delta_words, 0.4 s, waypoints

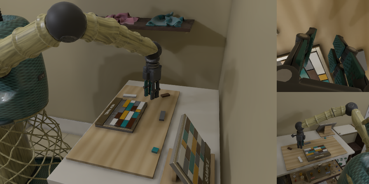R 58 543 1032, -1 100 0, 62 1 -78, 36. Base. Camera 617, -1 46 89, 100 2 0

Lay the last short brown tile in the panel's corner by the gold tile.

R right 75 down 6 away 79 cw 14 B500500500
